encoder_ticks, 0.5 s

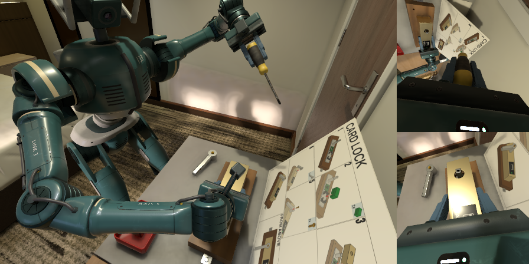R joints 69 26 -67 65 -61 75 -74, 543 -33 72, -17 80 -58, 98 21 0, 58. L joints 133 71 -97 121 -84 62 161, 463 219 353, 71 -39 -58, 70 40 59, 29. Torso joints 264. Base. Camera 673 -367 524, -47 65 -59, 81 59 1
2828,2348,1291,2787,1348,2897,1208,58,3558,2855,941,3422,1095,2748,3884,29,264,0,0,2048

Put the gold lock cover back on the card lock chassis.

2818,2362,1292,2817,1334,2870,1197,48,3558,2856,941,3423,1095,2748,3884,0,265,0,0,2048
